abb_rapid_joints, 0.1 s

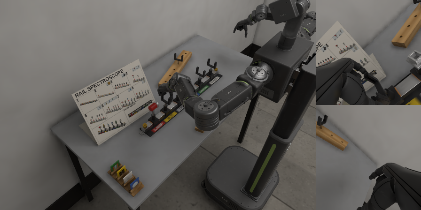R joints 122 95 -119 125 69 -62 35, 441 -382 211, 0 0 -100, 100 0 0, 51, tips 13 -4 105, 12 83 106, 6 36 62, -8 34 55, -18 32 50. L joints 98 89 -111 126 54 -51 49, 448 356 143, 1 0 -100, -100 0 -1, 43, tips 13 -2 105, 13 -78 106, 5 -38 53, -8 -36 47, -18 -35 43. Torso joints 772. Base. Camera -224 1142 1113, 48 -52 -71, -74 -68 -1
T_ROB_R: MoveAbsJ [121.9,94.6,-119.3,124.7,69.1,-62.2,35.4], vmax, fine, tool0;
T_ROB_R: g_MoveTo 51.4;
T_ROB_R: Set_thumb [12.5,-4.5,104.6];
T_ROB_R: Set_index [12.4,82.8,105.5];
T_ROB_R: Set_middle [5.6,36.4,62.1];
T_ROB_R: Set_ring [-8.1,33.6,55.3];
T_ROB_R: Set_little [-17.8,32.2,49.8];
T_ROB_L: MoveAbsJ [98.3,89.4,-111.3,125.5,54.5,-51.2,49.2], vmax, fine, tool0;
T_ROB_L: g_MoveTo 43.2;
T_ROB_L: Set_thumb [13.0,-2.0,104.6];
T_ROB_L: Set_index [12.8,-77.8,105.7];
T_ROB_L: Set_middle [5.1,-37.8,53.1];
T_ROB_L: Set_ring [-8.3,-35.6,47.2];
T_ROB_L: Set_little [-18.4,-34.8,42.6];
Set_torso [772.3];
Set_base [0.0,0.0,0.0];

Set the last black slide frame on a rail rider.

T_ROB_R: Set_thumb [12.5,-4.6,104.6];
T_ROB_R: Set_index [12.5,82.2,105.4];
T_ROB_R: Set_middle [5.5,37.1,61.5];
T_ROB_R: Set_ring [-8.2,33.6,55.4];
T_ROB_R: Set_little [-17.5,32.3,49.1];
T_ROB_L: MoveAbsJ [101.2,91.2,-107.4,126.4,60.8,-55.7,44.4], vmax, fine, tool0;
T_ROB_L: g_MoveTo 51.5;
T_ROB_L: Set_thumb [13.0,4.2,104.6];
T_ROB_L: Set_index [12.8,-83.2,105.6];
T_ROB_L: Set_middle [5.1,-36.8,59.1];
T_ROB_L: Set_ring [-8.3,-34.5,52.3];
T_ROB_L: Set_little [-18.4,-33.8,45.6];
Set_base [0.0,0.1,0.0];
